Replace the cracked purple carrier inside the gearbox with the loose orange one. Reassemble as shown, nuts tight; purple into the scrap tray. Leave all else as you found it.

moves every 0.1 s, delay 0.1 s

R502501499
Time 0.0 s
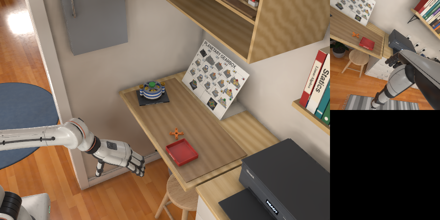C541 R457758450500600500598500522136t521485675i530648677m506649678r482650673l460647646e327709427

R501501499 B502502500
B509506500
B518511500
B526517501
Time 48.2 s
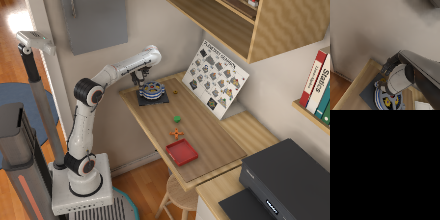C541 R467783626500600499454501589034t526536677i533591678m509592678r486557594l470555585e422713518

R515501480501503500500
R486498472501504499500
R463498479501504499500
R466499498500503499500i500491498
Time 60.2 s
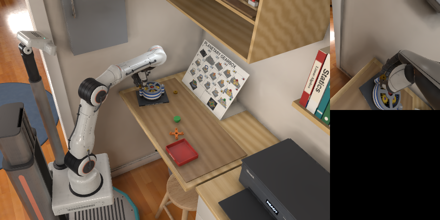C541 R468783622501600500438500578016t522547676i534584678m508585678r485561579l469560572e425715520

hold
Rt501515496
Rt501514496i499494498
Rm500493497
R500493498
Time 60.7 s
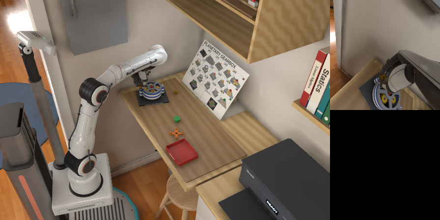C541 R468783622500600500438500578016t521547676i534584678m508585678r485561579l469560572e426715521

R500484497500502500500
R500485492500507500500
R500493487500513500500
R501500484500516500500t501515496m500492496
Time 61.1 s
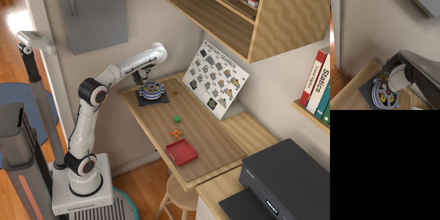C541 R468779621500600499442500581016t521547676i534584678m509585678r485561579l469560572e424714519

R501502483500517499500t501516495i498493498m500491496
R501503483501517499500
R502503482501518499500
R502503482500518499500
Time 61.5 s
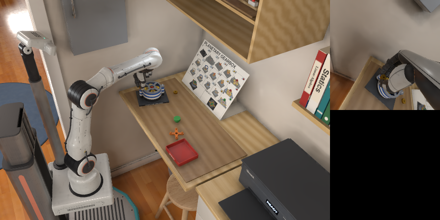C541 R469780614500600500465500594016t521547676i533584678m509585678r485561579l469560572e416710509

R501503482500517499500
R501505483500517499500
R502508483500517499500
R502512483500517499500
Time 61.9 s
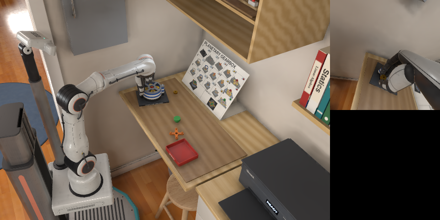C541 R470782607500600500492500600016t521547676i533584678m509585678r485561579l469560572e408708499

R502514482500517499500
R501515482500517499500
R501516483500517499500
R501516483500517499500
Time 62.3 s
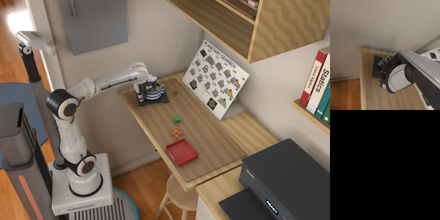C541 R471788599500600500519500598016t521547676i533584678m509585678r485561579l469560572e400708491

R502516483500517499500
R502518484499516499500
R501520485499515499500
R501520490499510499500
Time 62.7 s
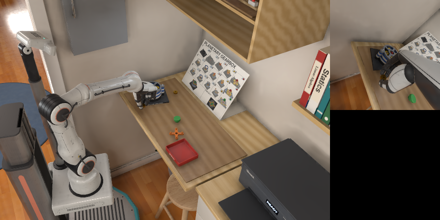C541 R471798592500600500546500589016t521547676i533584678m509585678r485561579l469560572e394709484

R500519496
R500513499
R500505499
R500500499500500499500
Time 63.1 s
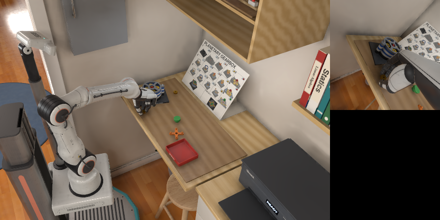C541 R472804590501600499552500586016t521547676i533584678m509585678r485561579l469560572e395709484

hold
hold
Rt501514496m499492497
Rt500506499i500497499m500496499
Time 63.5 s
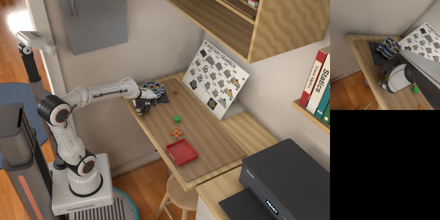C541 R472804590502600499552500586016t521547676i533584678m509585678r485561579l469560572e395709484

Rt500499500i500501500m501500500
Rm500501500
Rt500498500i500502500m500502500
Rt500497500i500502500m500502499
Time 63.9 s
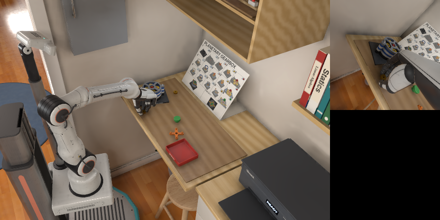C541 R472804590502600499552500586018t521546676i534586678m510587679r485561579l469560572e395709484

Rt500495500i500504500m500503499
Rt500492500i500507500m500506499r500498506l501498505
Rt500491501i500508500m500504500r500498505l500498504
Ri500507500r501497510l500497508
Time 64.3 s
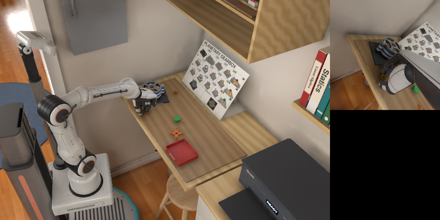C541 R472804590502600499552500586025t521543676i534589678m509591678r485560581l469559573e395709484

Rt500495500i500505500l500499505
Rt500497500i500501500r500500505l500501504
R500499499i500501500r500500505l501499505
R500493499t500503500i499500500m500499500r500500503
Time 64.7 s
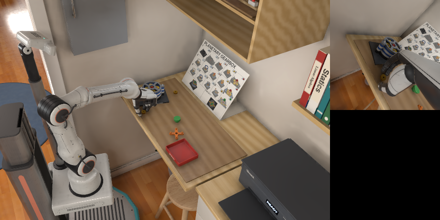C541 R472804590502600499552500586037t521536676i534596678m509593678r486557590l469557581e395709484

R501484499t501514497i499495499m499494498r500500499l501499501
R502475504t502525494i499489498m499489496r500500496l501501496
R504470511500500501500t500500501i501499501m500502501r500500501l501500500
R504475514i501502501
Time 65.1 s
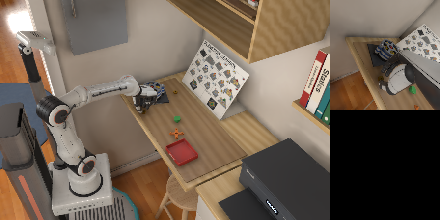C541 R472798591502600499552500586018t522549674i533591677m509587676r486558591l470556583e394709483

R504483513500500501500
R502491508501500501500m500502500l500500501
hold
hold
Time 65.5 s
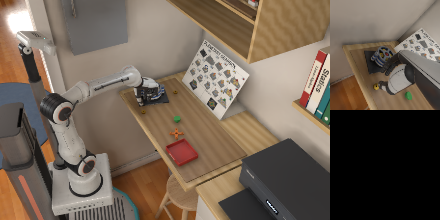C541 R473790596500600499552501586031t521541677i534593678m509593678r486557594l470556584e397709486

hold
R500489499t500497500i500503500m500503500
R500479501t500491500i500509500m500509500
R503474510500497500500t500486500i500514500m500514500
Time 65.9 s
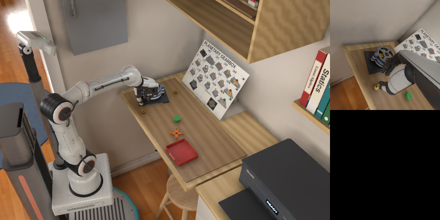C541 R473789596500600500552500586032t521540677i534593678m509593678r486557594l470556585e396709486

R507476522500494500500t500483500i500517500m500516500
R512486536500491500500t500482499i500517500m500517500
R515497545501488500500t500482500i500517500m500517500
R516503547501488500500t500482500i500517500m500517500
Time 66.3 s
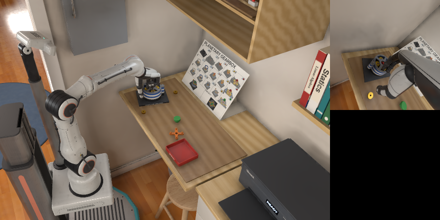C541 R476779606501600500544500590070t521521677i534612678m509612678r486557594l470556585e402708493

R515503542502489500500t500482500i500517500m500517500
R510506530502492500500t500485500i500515500m500515500
R506509517502496499500i500509500
R502506506
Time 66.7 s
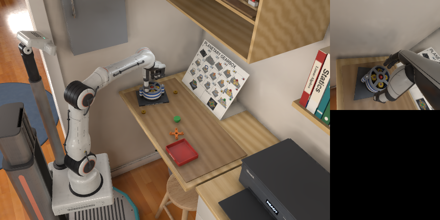C541 R482781624500600499529501596114t521499677i534635678m509634678r486557594l470556585e415710509

hold
hold
R499499499501500500500
hold
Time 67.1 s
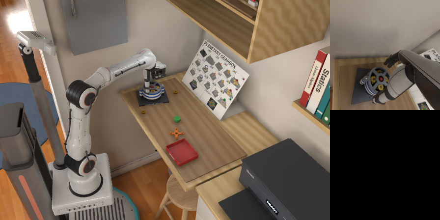C541 R483783626501600501528499596122t521495677i534638678m509638678r486557594l470556585e415710510

R500500499
R500505499
R500510499
R500515499
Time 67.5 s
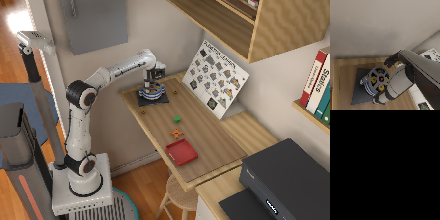C541 R483784626501600501528499596122t521495677i534638678m509638678r486557594l470556585e416710510

R500517499
R500515499
R500510499
R500505499
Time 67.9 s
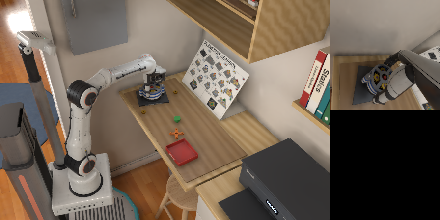C541 R483791626501600501528499596122t521495677i534638678m509638678r486557594l470556585e416711511

hold
hold
hold
R499499499t500504500i500495500m500495500
hold
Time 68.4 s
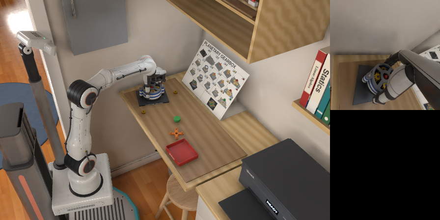C541 R483793626501600501528499596122t521495677i534638678m509638678r486557594l470556585e416711511

Ri500496500m500495500
Rt500503500i500496500m500495500
Rt500503500i500496500m500495500
Rt500503500i500496500m500495500
Rt500503500i500496500m500499500
Rt500498500i500495500m500501500
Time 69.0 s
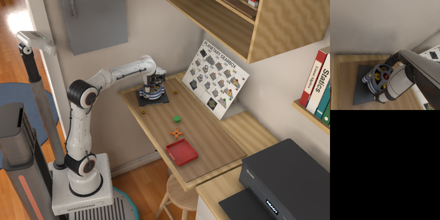C541 R483793626501600501528499596107t521501677i534629678m509629678r486557594l470556584e416711511

Rt500502500i500499500m500498500
Rt500511501i500496501m500493500r500500497l500500497
Rt501520501i499492501m500490500r500500496l501500496
Rt501520500i499490500m500490499r500500496l501501496
Ri499490500m500490499r500500496l501501496
Rt500519500i499490500m500489499r500500496l501501496
Rr499500496
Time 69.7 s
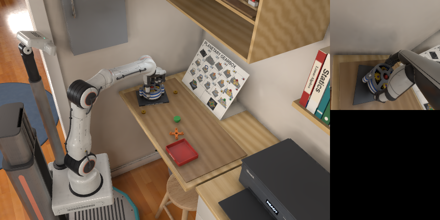C541 R483793626501600501528499596103t522503677i534628678m509628678r486557589l470556580e416711511

Rr499501496l500501497
hold
R500494499m500490499r500501496l500501497
R500486499
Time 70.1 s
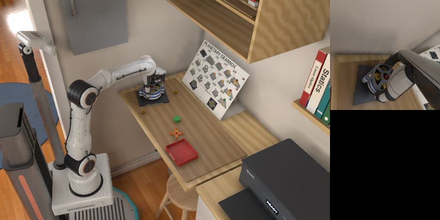C541 R483793626501600501528499596103t521503677i534628678m509628678r486558584l470558576e416711511

R500477499r500501497l500501497
R499469499
R502466497r500502498l500501499
R507467495
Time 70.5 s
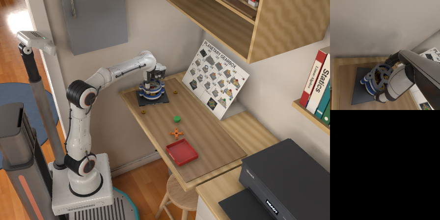C541 R483784626501600501528499596103t521503677i534628678m509628678r486559581l469559573e416710510

R519478491
R535496485499500500500r499502499
R545510480
R547515479
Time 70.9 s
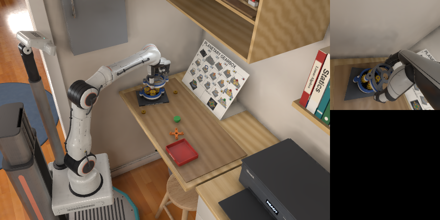C541 R492775622501600501528499596103t521503677i534628678m509628678r486560579l469559572e418711511

R546518480
R543525481500500500500
R538531482
R535533483
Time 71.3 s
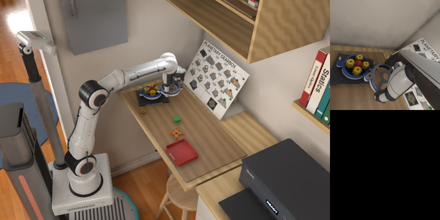C541 R514786613500600500527500596103t521503677i534628678m509628678r486561579l469559572e431715515

R529533486
R521530490
R511524494
R504517497
